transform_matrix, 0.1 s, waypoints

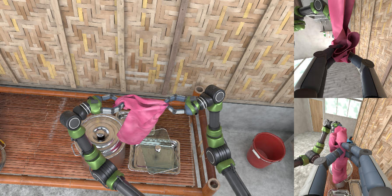R 541 247 791, 6 100 -7, 97 -4 25, 0, tips 0 -5 146, 12 5 147, -12 6 147. L 525 465 785, 17 -98 -3, 97 16 17, 0, tips 0 7 145, 12 -8 148, -12 -8 148. Camera -176 384 1783, 60 -3 -80, 4 -100 7
right matrix: -0.250 0.967 0.056 0.541 0.082 -0.037 0.996 0.247 0.965 0.253 -0.070 0.791; gripper: 0.000; thumb: 0.000 -0.005 0.146; index: 0.012 0.005 0.147; middle: -0.012 0.006 0.147
left matrix: 0.164 0.971 0.173 0.525 0.064 0.165 -0.984 0.465 -0.984 0.172 -0.035 0.785; gripper: 0.000; thumb: 0.000 0.007 0.145; index: 0.012 -0.008 0.148; middle: -0.012 -0.008 0.148

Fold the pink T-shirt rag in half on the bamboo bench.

right matrix: -0.466 0.879 0.100 0.531 -0.013 -0.119 0.993 0.254 0.885 0.462 0.067 0.747; gripper: 0.001; thumb: 0.000 0.026 0.126; index: 0.012 -0.019 0.133; middle: -0.012 -0.020 0.133
left matrix: 0.259 0.950 0.172 0.527 0.160 0.134 -0.978 0.465 -0.953 0.281 -0.117 0.800; thumb: 0.000 -0.022 0.126; index: 0.012 0.018 0.134; middle: -0.012 0.020 0.133
